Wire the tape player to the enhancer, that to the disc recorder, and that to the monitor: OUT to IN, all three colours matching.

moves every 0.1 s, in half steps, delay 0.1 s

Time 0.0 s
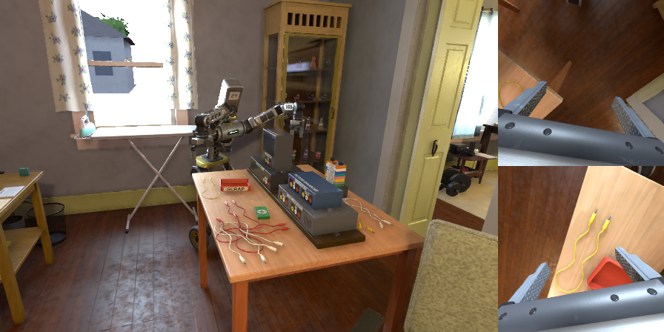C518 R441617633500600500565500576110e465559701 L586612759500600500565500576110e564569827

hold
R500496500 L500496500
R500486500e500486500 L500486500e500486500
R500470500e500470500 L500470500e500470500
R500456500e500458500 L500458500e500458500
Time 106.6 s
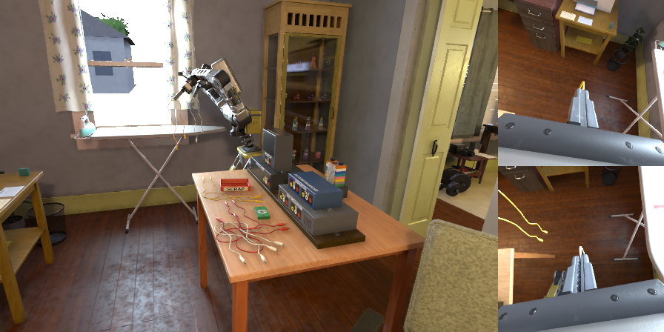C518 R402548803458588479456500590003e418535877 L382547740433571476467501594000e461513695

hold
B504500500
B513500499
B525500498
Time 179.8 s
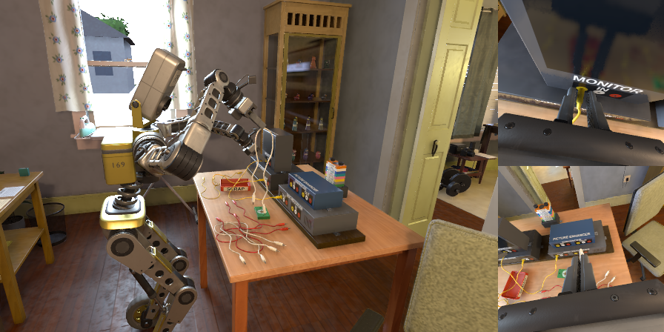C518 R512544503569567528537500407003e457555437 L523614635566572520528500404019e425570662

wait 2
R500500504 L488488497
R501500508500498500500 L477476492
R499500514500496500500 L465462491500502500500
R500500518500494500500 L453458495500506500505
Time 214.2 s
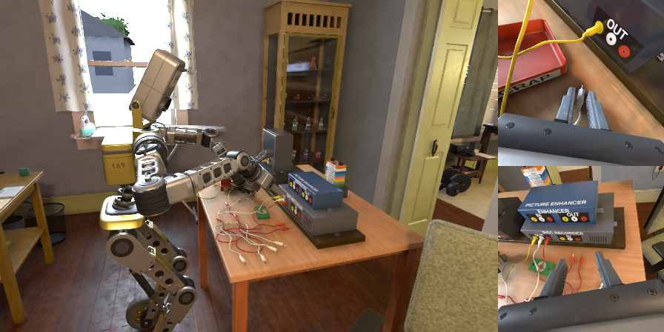C518 R526601498563564543556500417047e438576426 L506647597538571560585500447020e452582623

L500500500
L500498500500502500480
L500498500
L500500500
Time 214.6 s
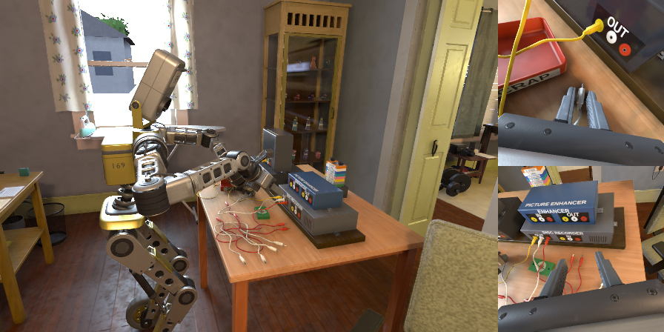C518 R526601498563564543556500417047e438576426 L506647598538571560584500446010e452583623

hold
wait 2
L500484500500500500506
L500464500
L498440504500502500500
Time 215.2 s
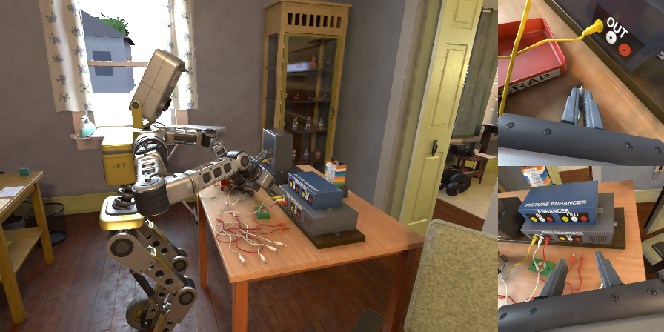C518 R526601498563564543557500417047e438576426 L506646597538571560584500446009e452582623

L497424508500506500500
L495410513500512500500
L496404519500516500500
L494402525500520500500
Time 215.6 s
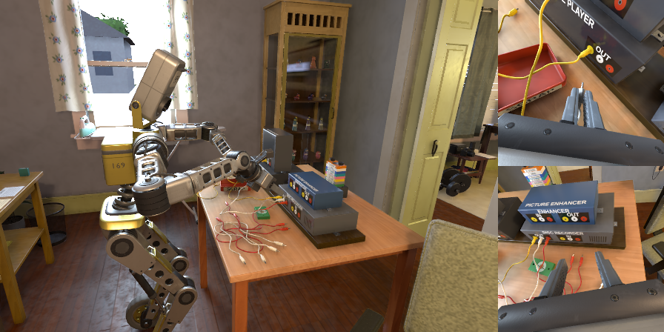C518 R526601498563564543557500418047e438576426 L506631599541571558581500442010e450573629

L497406530500524500500
L502418544500536500500e451444571
L508436560500546500500
L515464571500554500500
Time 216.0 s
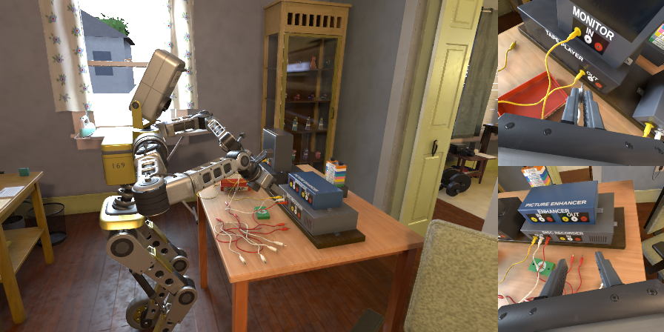C518 R526601498563564544557501418047e438576426 L506609607554570546565500424010e439559647

L521490574500556500500
L531516567502548500500
L540530554502536500500
L544534534500520500500
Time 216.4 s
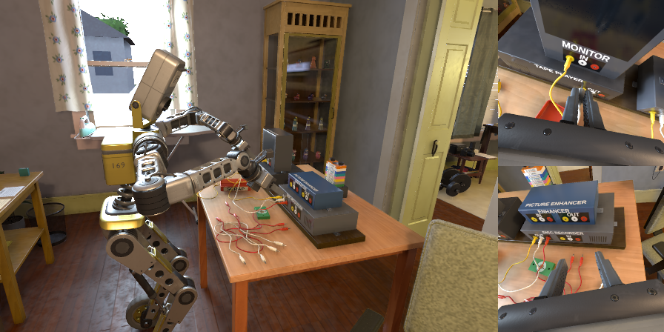C518 R526601498563564544557500418047e438576426 L510607621566571526537500407010e426561660

L542528520
L535520511
L527512507e515500488
L514504503
